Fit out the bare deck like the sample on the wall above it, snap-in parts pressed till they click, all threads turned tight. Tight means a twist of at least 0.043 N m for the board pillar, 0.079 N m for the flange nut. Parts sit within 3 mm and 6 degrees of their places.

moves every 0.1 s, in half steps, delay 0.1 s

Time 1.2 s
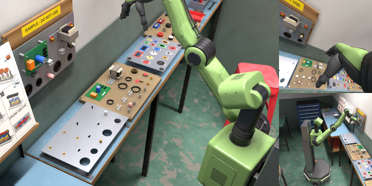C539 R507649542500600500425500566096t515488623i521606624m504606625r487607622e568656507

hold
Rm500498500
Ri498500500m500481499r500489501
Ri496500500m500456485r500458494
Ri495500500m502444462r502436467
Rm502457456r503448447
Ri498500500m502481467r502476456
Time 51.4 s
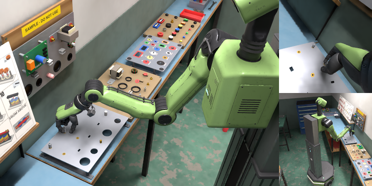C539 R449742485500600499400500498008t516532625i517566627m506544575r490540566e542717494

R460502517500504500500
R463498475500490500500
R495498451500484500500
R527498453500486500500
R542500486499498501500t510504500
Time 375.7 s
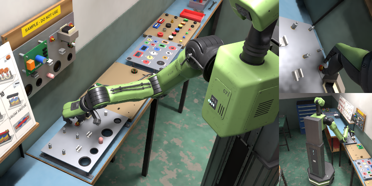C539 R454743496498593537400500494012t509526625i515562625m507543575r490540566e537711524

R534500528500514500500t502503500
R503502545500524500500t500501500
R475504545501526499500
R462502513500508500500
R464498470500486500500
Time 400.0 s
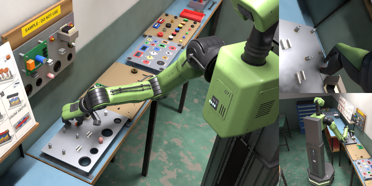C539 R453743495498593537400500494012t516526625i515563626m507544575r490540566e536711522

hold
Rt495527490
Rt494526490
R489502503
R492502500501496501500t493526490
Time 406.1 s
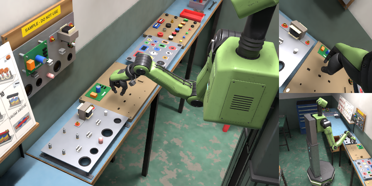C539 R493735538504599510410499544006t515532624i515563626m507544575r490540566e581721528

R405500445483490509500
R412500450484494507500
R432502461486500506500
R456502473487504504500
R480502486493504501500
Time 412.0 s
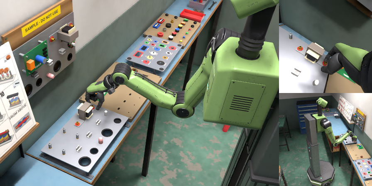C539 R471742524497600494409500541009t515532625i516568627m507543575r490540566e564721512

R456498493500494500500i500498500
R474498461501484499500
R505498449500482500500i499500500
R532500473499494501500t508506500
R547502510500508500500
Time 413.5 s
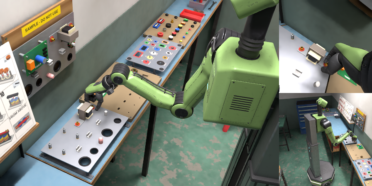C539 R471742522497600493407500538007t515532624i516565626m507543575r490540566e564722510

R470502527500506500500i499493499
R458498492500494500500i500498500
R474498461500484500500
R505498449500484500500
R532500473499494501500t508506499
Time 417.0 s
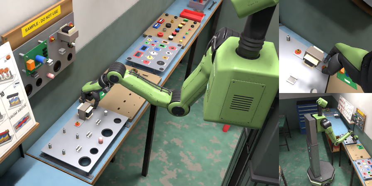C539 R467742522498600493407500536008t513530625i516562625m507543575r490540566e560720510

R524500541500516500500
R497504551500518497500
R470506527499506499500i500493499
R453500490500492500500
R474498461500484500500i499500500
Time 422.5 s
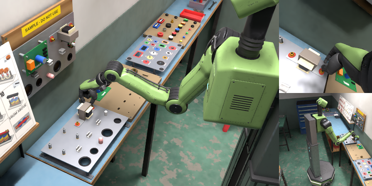C539 R464742526497600493409500541001t517537622i516562625m507544575r490540566e557719513

R504506499t497484503
Rt497483504
R504506496t496483504
R504506493500498497500t496482503
R506508491t497481503
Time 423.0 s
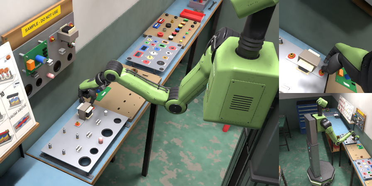C539 R463742526496600493409499540003t515535624i516562625m507544575r490540566e557719513

R506508491499498499500
Rt499480503
hold
Rt501480502
Rt502479502
hold
R508508494500498497500t503479502
R506508491
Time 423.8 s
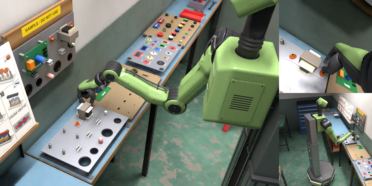C539 R462742525497600493408499539004t513533624i516562625m507544575r490540566e556718512

R506510491500498500500t503479502
R507510490500498500500
R504506493500498500500t500488501
R499502493500498500500t499508500
R501500487500496500500t499516499
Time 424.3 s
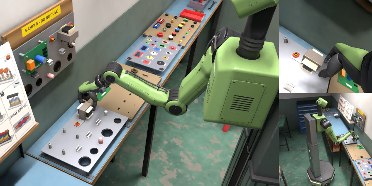C539 R463743523497600493407500537025t516513626i516562625m507544575r490540566e556719511

R511498483500494500500t498514498
R520498489500498500500t500515498
R524500498500502500500t501513498
R517502511500504500500t501506499
R507500518500506500500t500501500
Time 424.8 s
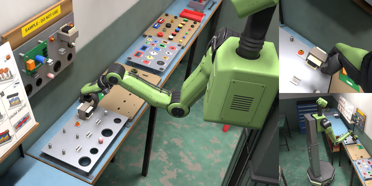C539 R467743521498600493406500535007t515531624i516562625m507544575r490540566e559720509

R497500517500506500500
R492500511500504500500
R490500510500504500500
R490500510
R487500510
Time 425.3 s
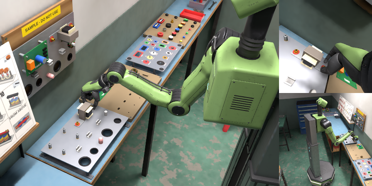C539 R466743524497600493408500540010t516528625i516562625m507544575r490540566e559720512

R486502511500502500500t497506498
Rt497510498
Rt496514497
Rt495516497
Rt495518496
Rt495520496
R493502504501498501500t494521495
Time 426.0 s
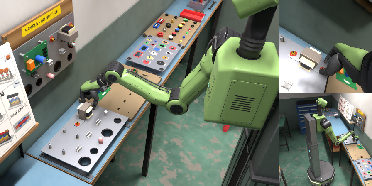C539 R465743525498600493409501541016t518522626i516562625m507544575r490540566e557719513

R492500503t494523494
R490500501501498501500t494524494
R487502501501496501500t494525493
R487502501t495526493
R489500503t496528492
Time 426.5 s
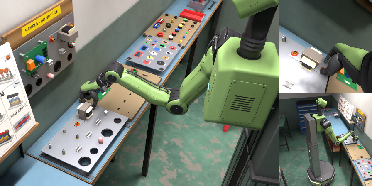C539 R465743524498600493408501539014t515524626i516562625m507544575r490540566e557719512

Rt496529491
Rt497529491
Rt497530490
Rt497531490
R484500504t497532489
R483500503t498533488
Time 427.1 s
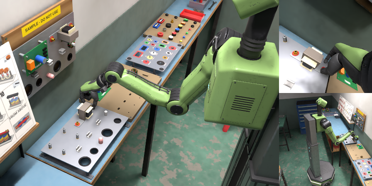C539 R465743524498600493408501539012t515526625i516562625m507544575r490540566e557719512

R483500503501498501500t498533488
R482500502t498534487
R482500502500496503500
R482500499t500534487
R486500492501494504500t501534487
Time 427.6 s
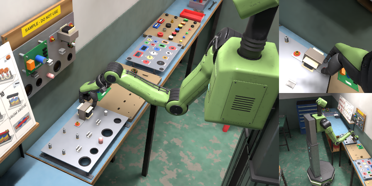C539 R465743523499600493408502538011t512527625i516562625m507544575r490540566e556719511

R493500487501492504500
R504500490t505533487
R511498497500500503500
R513496513500506503500t506527489
R511492525501510501500t506521490
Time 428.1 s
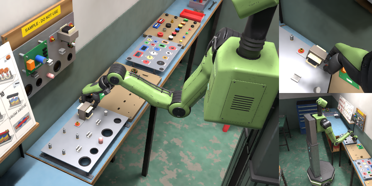C539 R467743521498600493407500537000t513547619i516562625m507543575r490540566e559720510

R511500520t501495503
Rt500482508
Rt500480508
R501500499500500500500t502482507i500499500
Rt502481507
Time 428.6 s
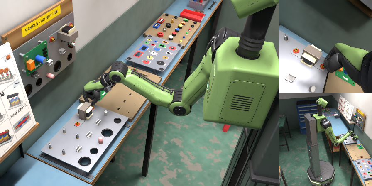C539 R468741524497600493408500540000t515549619i516563625m507544575r490540566e561720512

Rt501479506
R503508500t500478505
R501504499t499477505
R499490499t499497500
R500486500t499506499
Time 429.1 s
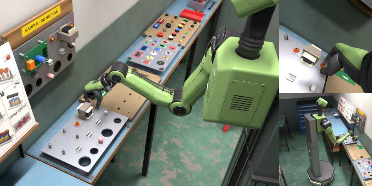C539 R469741524497600493408500540016t516522626i516562625m507543575r490540566e561721512

R500488500t499509498
R500494500t499506499
hold
hold
hold
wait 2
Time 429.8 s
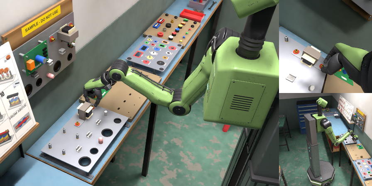C539 R469740524497600493408500540006t515532624i516562625m507543575r490540566e560720512

hold
R500506500
R500514500
R496516496500498500500
R491512494500496500500
R489506500
R489502506500500500500
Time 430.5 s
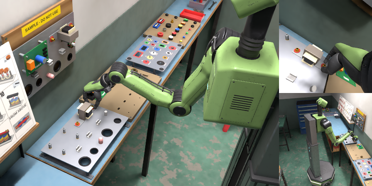C539 R468743524498600493408500539006t515532624i516562625m507543575r490540566e560720512

R489500509500502500500
R487500510
R486500509500502500500t499505499
R486500509t499508498
Rt498512498
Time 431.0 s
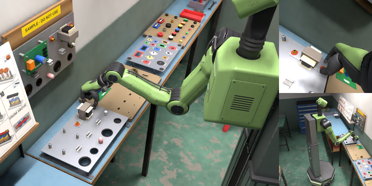C539 R465743525498600493408501540014t517523626i516562625m507543575r490540566e558719512

Rt497515497
Rt497518497
R494502506t497519496
Rt496521495
R493502504t496522495
R492502503t496524494
R490500501501498501500t496525493
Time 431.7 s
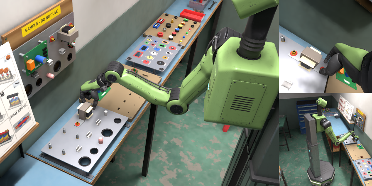C539 R465743525498600493409501541015t517523626i516562625m507543575r490540566e557719512

R489500500t496526493
R487500499500498503500t496527492
Rt497528492
R490500504501498501500t497528491
Rt498529491
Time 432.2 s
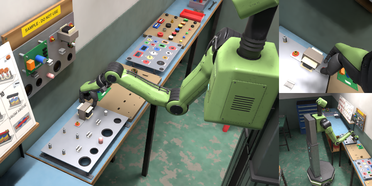C539 R465743524498600493408501540012t515526625i516562625m507543575r490540566e557719512

Rt497529490
Rt498530490
R496500504t498530489
R503500500t498531489
R507498496500496503500t498530488
R510494496t497527489
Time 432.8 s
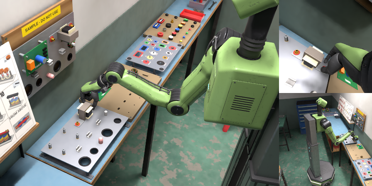C539 R466743523498600493408501539006t515532625i516562625m507543575r490540566e558720511

R509484506500502503500t498523490
R506474514501506501500t498518491
R503482514
Rt499496501
Rt500487507
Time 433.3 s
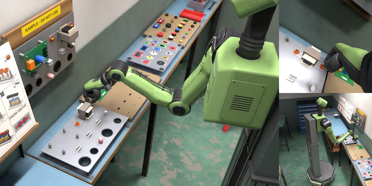C539 R469739524497600493409500540000t513554616i515563626m507543575r490540566e560720512

Rt500481508
R501500499t502484506
Rt502489503
hold
hold
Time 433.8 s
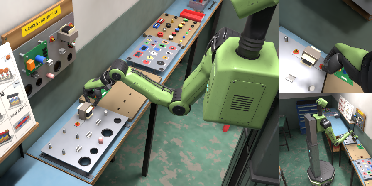C539 R469740525498600493409500540004t514534624i516563625m507543575r490540566e560720512

R500492500
R497486503500502500500
R497488503
hold
hold
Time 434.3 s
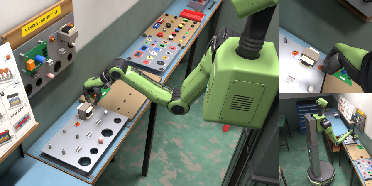C539 R469738525498600493409501541006t515532624i516563625m507543575r490540566e559720513

hold
Rt500498500i500502500
Rt500489502i500510502m499500510
Rt500475502i503527502m498514534
Rt500467500i506535500m497541547
Rt501467497i507530497m499558538
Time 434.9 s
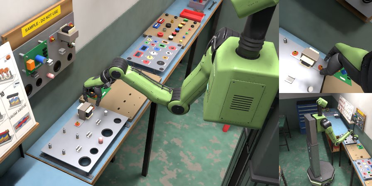C539 R469737525497600493409500541033t515516627i517580628m505547597r490540566e559720513

Ri506518497m502549518
Ri503509498m502527503
Rt500495499m502511500
hold
hold
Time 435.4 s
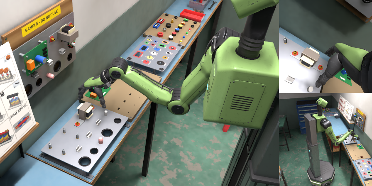C539 R469737525497600493409500541096t515488623i524605624m506605626r490540566e559720513

R511496523499512499500t500513502i500491501m500491500
R524492549497524494500t500514502i500488501m500488500
R536494569497534492500t500514501i500488500
R540496579497540492500i500490500m500489500
R543496582497544492500t500504500i500489500m500488500
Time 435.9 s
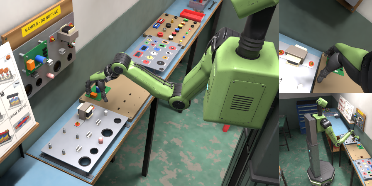C539 R475736536500600492419505558078t515501625i523592625m506595626r490540566e561719520

R543496582500544492500i500488500m500488500
R543496582500544492500t499501498i500491500m500489500
R543496582501546493500t499507499m500495500
R541496580501548493500t500510500m500496500
R541496578501548493500t500499500i500499500
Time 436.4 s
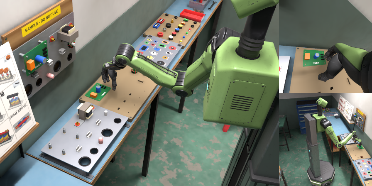C539 R486735558503599490452510587056t515508625i523579626m506580626r490540566e565714535

R540496576503548494500t501510499i500493499m500493498r500500499
R540496576504548496500t500502500i501500500m500500499r499500500
R541496575504548496500t500505500i500501500m500501500r500500501
R541496575506548497500r500500501
R540496573507550499500
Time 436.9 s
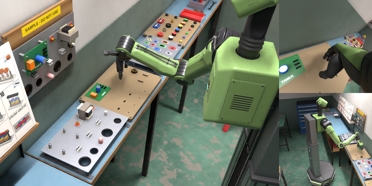C539 R497735578503600491497509600048t515514625i524577625m506578625r490540566e567708547

R540496570507550499500
R541496569508550500500
R539496566508548500500
R533496558507542501500
R527496544507532501500
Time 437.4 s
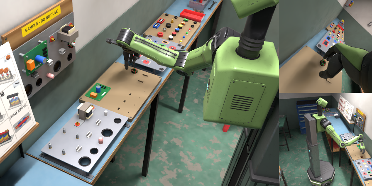C539 R507734597501600497542502591048t515515625i523578625m506578625r490540566e567701555

R516496524504518501500
hold
hold
hold
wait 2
R501502501
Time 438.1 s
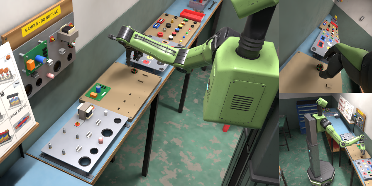C539 R510733602500600500552500585048t515515625i523578625m506578625r490540566e566699557

hold
hold
hold
B500500497
B500500491
B500500488
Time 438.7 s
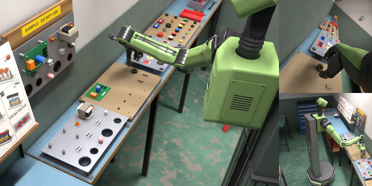C539 R511734602500600500553500585048t515515625i523578625m506578625r490540566e567699557

B500500491
hold
hold
hold
R499522499500490500500
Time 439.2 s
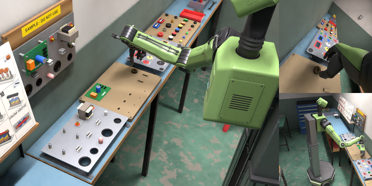C539 R514734604500600500555500584048t515515625i523578625m506578625r490540566e569699558

R497540497500480500500
R497530497500484500500
R499510499
hold
hold
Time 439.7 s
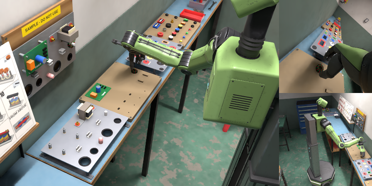C539 R514740604500600500546500589048t515515625i523578625m506578625r490540566e572701557

hold
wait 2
R500518497500492500500
R499536496500482500500
R499538496500482500500
R499528499500486500500
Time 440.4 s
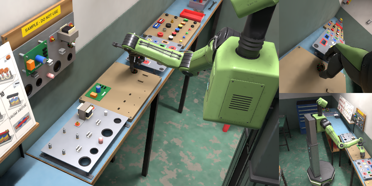C539 R514744603500600500540500592048t515515625i523578625m506578625r490540566e574702556

R500516500
hold
R499500499
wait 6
Rt500506500i500495500m500495500
hold
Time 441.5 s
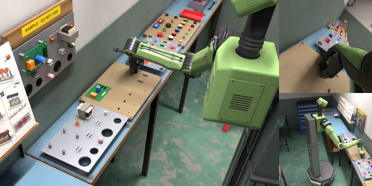C539 R513748603500600500534500594048t515515625i523578625m506578625r490540566e575703555

Rt500506500i500495500m500495500
Rt500505500i500495500m500495500
Rt500505500i500495500m500495500
Rt500505500i500495500m500495500
Rt500505500i500495500m500495500
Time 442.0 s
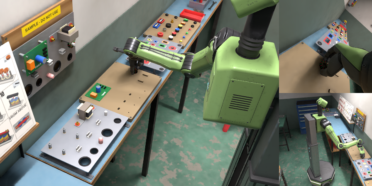C539 R513747603500600500534500594032t515523625i523570625m506570625r490540566e575703555

Rt500502500i500495500m500495500
Rt500503499i500498499m500499499
Rt500508498i500497499m500498499r500500498
Rt501514496i499496498m500497498r500500497
Ri499495499m500495499
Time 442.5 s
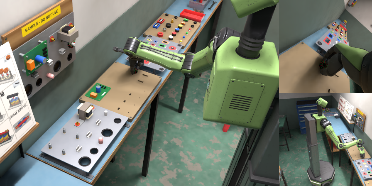C539 R513747603500600500534500594028t515524625i524567625m506567625r490540566e575703555

Ri499494498m500494498r500500497
Rt501511498r500500497
hold
Ri499493499r500500497
hold
